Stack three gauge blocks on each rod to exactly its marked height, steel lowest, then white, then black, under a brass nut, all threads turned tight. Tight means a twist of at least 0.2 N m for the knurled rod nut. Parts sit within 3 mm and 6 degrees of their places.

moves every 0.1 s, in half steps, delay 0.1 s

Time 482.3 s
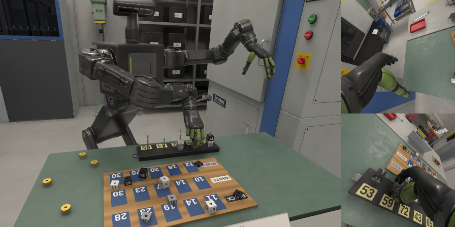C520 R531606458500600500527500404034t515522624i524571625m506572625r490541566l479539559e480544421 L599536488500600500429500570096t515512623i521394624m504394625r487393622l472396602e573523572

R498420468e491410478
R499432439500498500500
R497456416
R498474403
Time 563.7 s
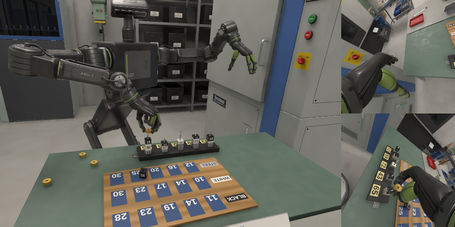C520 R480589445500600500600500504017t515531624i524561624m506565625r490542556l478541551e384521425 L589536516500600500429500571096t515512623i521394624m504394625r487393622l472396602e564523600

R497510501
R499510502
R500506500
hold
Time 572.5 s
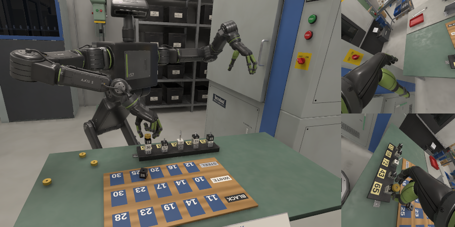C520 R480594444499600500599501512035t515522624i523571625m507572625r490541565l479539558e385525425 L589536516500600500429500571096t515512623i521394624m504394625r487393622l472396602e564523600

R499498502500434500500
R499496502502432501500t500502500m500499500e529528492 Le500502500
R498496504502418501500t500505500i500491500m500491500e543546490
R498498504500400500500m500496500
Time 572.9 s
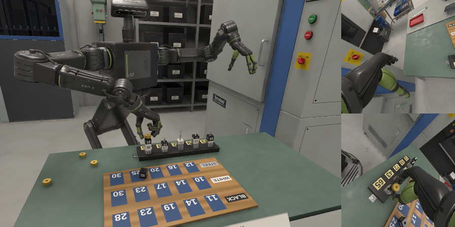C520 R480594443499600499582501558034t515522624i523571625m507572625r490540566l478539559e390527424 L589536516500600500429500571096t515512623i521394624m504394625r487393622l472396602e564523600

R501496503501392498500t500504500i500497500m500496500
R501496503500390500500t500504500i500498500m500497500
R499498502500404500500i500501500
R497498501500428500500t500504500i500501500e569500500
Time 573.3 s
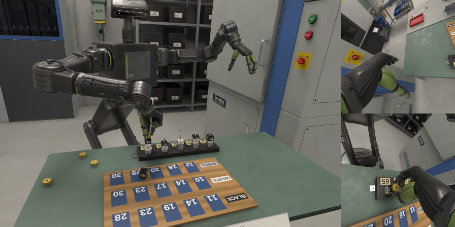C520 R480594444500600500518500598024t515527624i524565625m507566625r490540566l478539559e407533421 L589536516500600500429500571096t515512623i521394624m504394625r487393622l472396602e564523600

R497498501499458502500t500505499i500499500r500500499
R497498501497484501500t501512497i499495499m499497499r500500497l501500498
Rt501516495i499492498m499495498
Rt501517495m500494498r500500497l501501497
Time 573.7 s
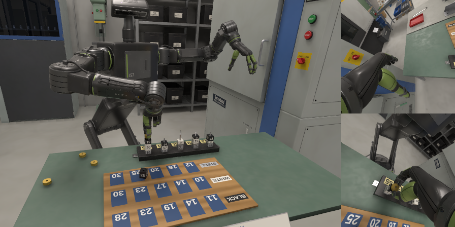C520 R480594444500600500482500598020t515528624i524565625m506563625r490540565l478539559e416533421 L589536516500600500429500571096t515512623i521394624m504394625r487393622l472396602e564523601

Rt502516495i499493498m500495498r500500497
R497500501500516500500t502516495i499491498m500494498r500500497l501500498
R496502500500540500500r500500497l500500498
R496502500500568500500t502515496i499492498m500495498r500500497l500500498
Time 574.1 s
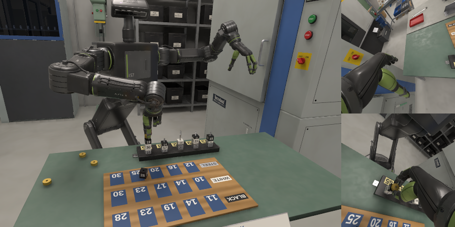C520 R480594444500600500487500599018t515530624i524564625m506561624r490540562l479540556e415533421 L589536516500600500429500571096t515512623i521394624m504394625r487393622l472396602e564523601

R494502499498594499500t503514496m500496498l500500498e416494503
R494504499498608499500t504513497i499494498m500497499r500501497l500501498
R494504499501612498500t504512497l500501498
R494504499501602498500t504511497l500501498e421486517
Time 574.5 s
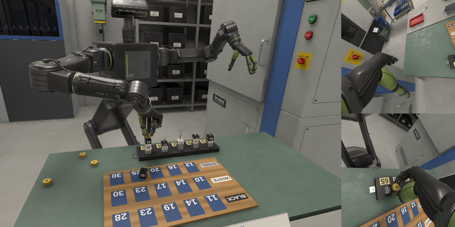C520 R480594443499600499548501588018t513530624i524563625m506562624r490540559l479540553e398532422 L589536516500600500429500571096t515512623i521394624m504394625r487393622l472396602e564523600

R495504502500586500500r500501499
R495504502500578500500l500501499
R495504502500574500500
R495504502500572500500t504512497m500495498r500501499
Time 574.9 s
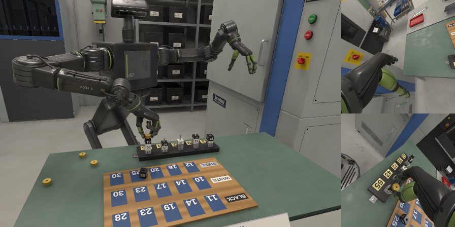C520 R480594443499600500593501538018t514530624i524564625m506562625r490541557l478541551e385530425 L589536516500600500429500571096t515512623i521394624m504394625r487393622l472396602e564523600

R497504501498570499500
R497504501498572499500
R497504501501578498500
R499502502501584498500t504513497i498492498r499501500
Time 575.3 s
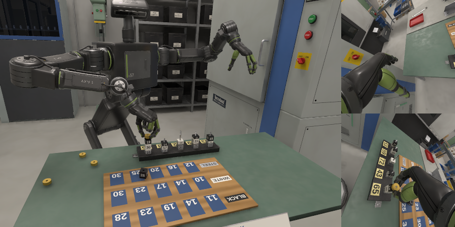C520 R479594444499600500598501479018t515530624i524564625m506562624r490542556l478542551e385532425 L589536516500600500429500571096t515512623i521394624m504394625r487393622l472396602e564523600

R499502502499594497500
R501502503498606499500
R501502503500612500500i499492498e623534485
R502502501500610500500t503511497i499494498m500497499
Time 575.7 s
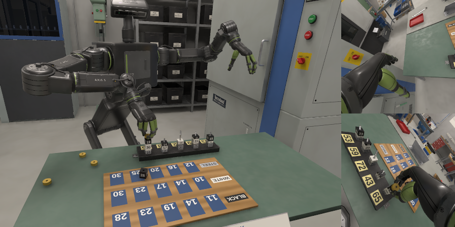C520 R479594444500600501567501426018t515530624i523564625m506562624r490543556l478542551e397537423 L589536516500600500429500571096t515512623i521394624m504394625r487393622l472396602e564523600

R502502501498592499500t501505499i500498500m500499500e607522504
R502500501498568499500t501500500i500501500m500501500
R500500500498522499500t500498500i500504500m500503500
R498500499499474502500t501496500i500506500m500504500
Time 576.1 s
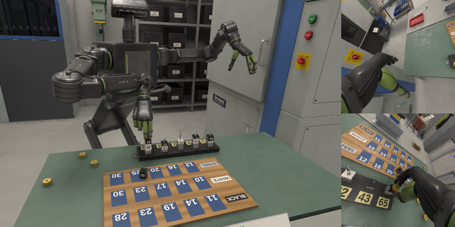C520 R480594444500600500506500400020t514528624i523563625m506563624r490543556l478542551e418542422 L589537516500600500429500571096t515512623i521394624m504394625r487393622l472396602e564523600

R496500498499434502500t500493500i500507500m500507500r500499502l501498502e436468491
R496498500500406500500t500494500m500507501r500498506l500499503
R496496500500392500500t500497500r500499505l501498506
R496498500500388500500r500499503l500499503
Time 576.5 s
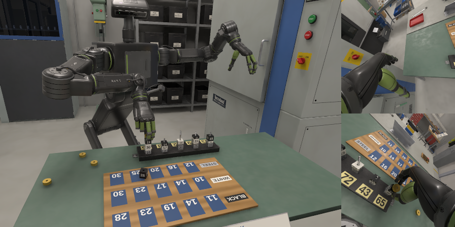C520 R480595444499600500547501412033t515522624i523570625m506570625r490541558l478541553e406537422 L589536516500600500429500571096t515512623i521394624m504394625r487393622l472396602e564523600

R498498499498396499500r500500502l501498503
R498498499501410498500r500500502l501499503e434472517
R498498499501418498500r500500502
R500496500501424498500r500500502
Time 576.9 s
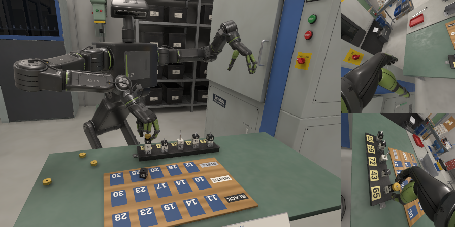C520 R479595444499600500595501469035t515521624i523571625m506572625r490541563l479539557e386532425 L589536516500600500429500571096t515512623i521394624m504394625r487393622l472396602e564523600

R500496500500428500500r500500502l500500501
R498496499500430500500l500500501
R497498501500430500500
R499496502500428500500r500499501
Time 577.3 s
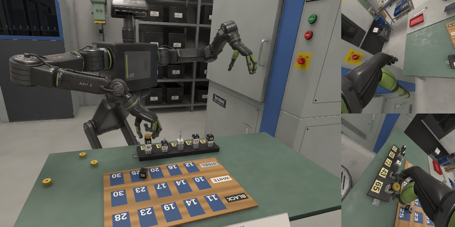C520 R479595444499600500598501522035t515522624i523571625m506572625r490541565l479539559e384529425 L589536516500600500429500571096t515512623i521394624m504394625r487393622l472396602e564523600

R499496502501426498500t500504500i500498500m500497500e536522491
R499498502501412498500t500505500i500496500m500495500
R499498502500398500500t500505500
R501496503500392500500t500505500i500496500m500495500
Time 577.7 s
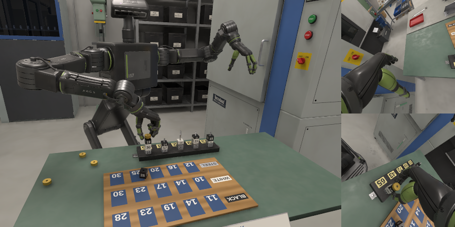C520 R479595443500600500569500572030t515524624i523570625m506569625r490540566l479539560e392532423 L589536516500600500429500571096t515512623i521394624m504394625r487393622l472396602e564523600

R501498503500390500500t500504500i500496500m500495500
R499498502500406500500t500504500
R497498501499432502500t500501499i500501500m500499499e563494499
R496498500497480501500t501509497i500497499m500497498r500500498l500500499
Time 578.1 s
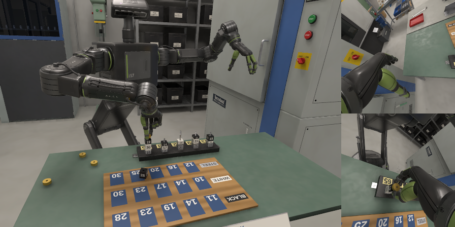C520 R480594444500600501499499600021t515529625i524566625m506564626r490540566l479539560e411536421 L589537516500600500429500571096t515512623i521394624m504394625r487393622l472396602e564523600

R497498501498528499500t501515495i499494498m500494497r500500497l501500497
R496500500500568500500t501511497i499496499m500496498
R496500500500596500500m500495498r500500497l501501497
R496498500500608500500t502512497i499496499m500494498r500500497l501501497e403492511
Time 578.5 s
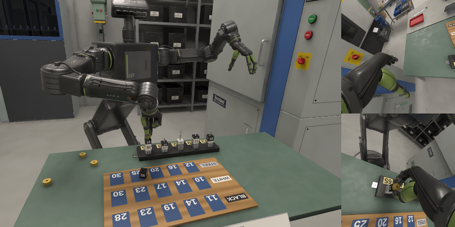C520 R480595443500600500512500599018t514531623i523565625m506564624r490540563l479539557e407535421 L589536516500600500429500571096t515512623i521394624m504394625r487393622l472396602e564523600

R497498501501612498500t503514496i499494499m500493498
R497500501501600498500t503516495i499493498m500492497r500500497l500500498
R497500501501586498500t503516495i499492498m499491497r500501497l500500498e446482514
R497500501498578499500l500500498
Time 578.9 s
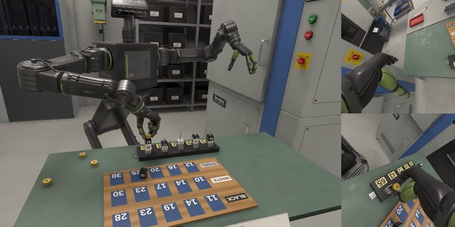C520 R479595443499600500583500555018t515531623i523565625m506564625r490540560l479540554e387532425 L589536516500600500429500571096t515512623i521394624m504394625r487393622l472396602e564523600

R497500501498574499500r500501498l500501498
R498500499500570500500
R498500499501570498500
R498500499501574498500t501515495m500493497r500501499l500501499
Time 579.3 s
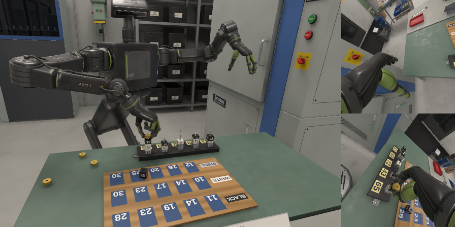C520 R479594444499600500600501505017t516531624i523565625m506563625r490541558l479541552e383531426 L589536516500600500429500571096t515512623i521394624m504394625r487393622l472396602e564523600

R500500500500580500500
R500500500498584499500
R501498498499594497500i499493498m500494498r500501499
R501498498501604498500
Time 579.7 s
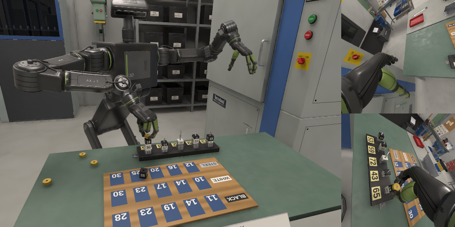C520 R479595444499600500589501455017t515531624i523565625m506563624r490542557l478541551e387534425 L589536516500600500429500571096t515512623i521394624m504394625r487393622l472396602e564523600

R501498498500612500500
R501498498500610500500t501513496i499495498m500495498e626536497
R501498498499592502500t500505499i500498500m500498500e606520503
R501498498499564502500t501500500i500501500m500501500
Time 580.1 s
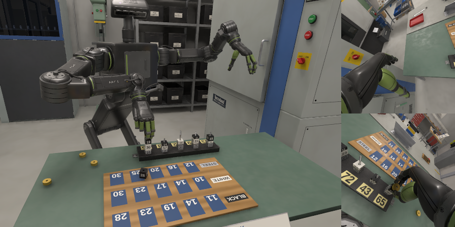C520 R479595444501600501530501405018t515530624i523564625m506563624r490542556l478541551e410542422 L589536516500600500429500571096t515512623i521394624m504394625r487393622l472396602e564523600

R498498499497516501500t501498500i500504500m500503500
R496498498499470502500t502496500i500506500m500505500
R496500498501430503500t501494500i500506501m500507500r500499502l501498502e429466490
R496500498500402500500t501494500r500498506l500498505
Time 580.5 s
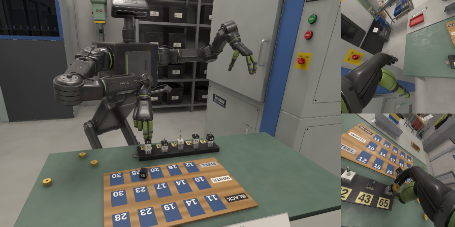C520 R480594444500600500515500401024t515527624i523567625m506566625r490542556l478541551e415543422 L589537516500600500429500571096t515512623i521394624m504394625r487393622l472396602e564523600

R496498500500390500500t500496500i500502500r500500505l500499504
R496498500499388502500t500499500r500499503l500499503
R497498501499398502500i500501500r500500502l500500502e409470518
R499498502500410500500m501501500
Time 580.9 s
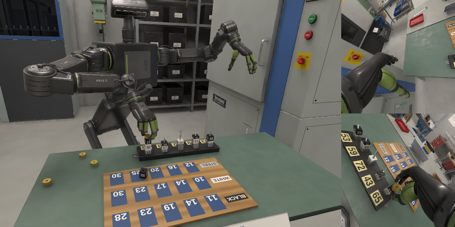C520 R479595444499600500580501440034t515521624i523571625m506571625r490541561l478540555e392536423 L589536516500600500429500571096t515512623i521394624m504394625r487393622l472396602e564523600

R500498500503418499500r500500502l501500502
R498498499503424499500r500500502l501500502
R498496499501428498500
R500496500500430500500r500500502l500500502
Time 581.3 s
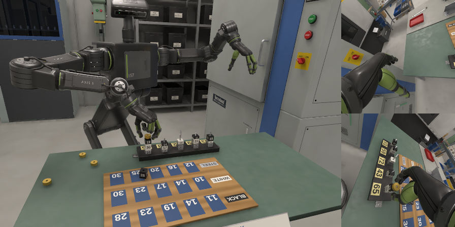C520 R479595444499600500600501505035t515522624i523572625m507572625r490541564l479539558e383531426 L589536516500600500429500571096t515512623i521394624m504394625r487393622l472396602e564523600

R499498502500428500500
R499496502500426500500
R499496502500424500500t500504500i500495500m500495500e538522490
R499496502500410500500m500491500
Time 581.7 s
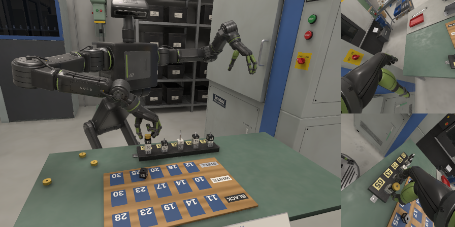C520 R479594443499600499583501555035t515522624i523572625m507572625r490541565l479539560e389533424 L589536516500600500429500571096t515512623i521394624m504394625r487393622l472396602e564523600

R499498502502396501500i500495500m500496500r500500501
R501498503500390500500t500503500i500495500
R499498502500392500500t500503500i501500500m500502500e596504491
R497498501500412500500i500501500
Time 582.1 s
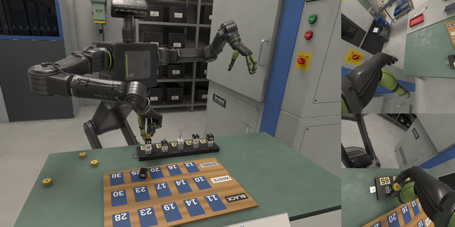C520 R480595443500600500531500595026t516526624i523566626m507567625r490541566l479539560e402536422 L589536516500600500429500571096t515512623i521394624m504394625r487393622l472396602e564523600

R498498499500438500500t499503500
R497498501500466500500t500499500i500498500m500499500
Rt500504499i500495499m500497499r500500499l500500499
Rt501511497i499492498m499493498r500500497l500500497
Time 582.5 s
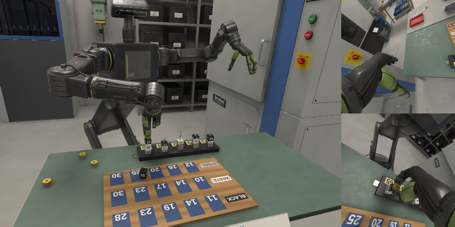C520 R480594443500600501482499598024t515528624i524567626m507568625r490541566l479539560e415536421 L589536516500600500429500571096t515512623i521394624m504394625r487393622l472396602e564523600

Rt502519494i499490497m499491497l501500497
R500498500500504500500t501515496i499492498m499493498r500500497
R499500502500524500500i499492498m500494498r499500497l501501498
R499500502498548499500l500500498
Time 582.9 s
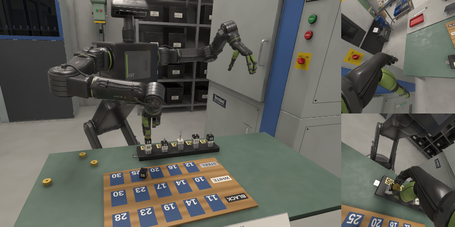C520 R480595443500600500483500599018t515531623i524564625m506565624r491541563l479539557e415536421 L589536516500600500429500571096t515512623i521394624m504394625r487393622l472396602e564523600

R497500501498576499500t501515495i498491497r500500497l500500498e433494501
R497500501500598500500t502516495m500494498r500500497l500500498
R497500501501608498500l500501498
R498500499501610498500t502515495r500501497l500501498e410484516
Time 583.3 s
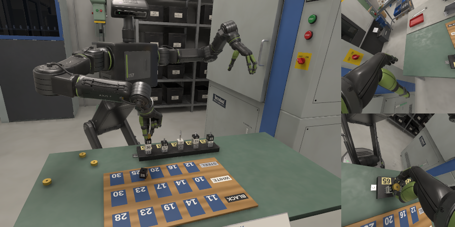C520 R479595443499600499536501593017t515531623i524563625m506564624r490540560l479540554e401535422 L589536516500600500429500571096t515512623i521394624m504394625r487393622l472396602e564523600

R498500499501598498500l500501498
R500502500500584500500
R500502500500578500500r500501498l500501499
R498502499500574500500
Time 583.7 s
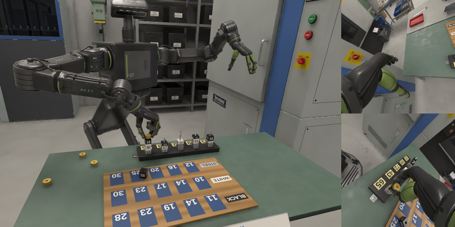C520 R479595444499600500589501546017t515531623i524563625m506564624r490541557l478541552e386533425 L589536516500600500429500571096t515512623i521394624m504394625r487393622l472396602e564523600

R499502497498572499500
R499502497498574499500
R499502497500578500500
R500502496500582500500
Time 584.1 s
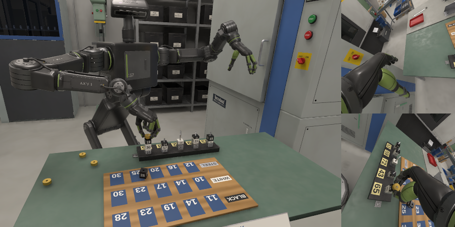C520 R479594444500600500600500493017t515531623i524563625m506564624r490542556l478542551e382533426 L589536516500600500429500571096t515512623i521394624m504394625r487393622l472396602e564523600

R500500496500588500500
R500500496498600499500
R502500496498610499500
R499500497500614500500t502517495r499501500e627538491
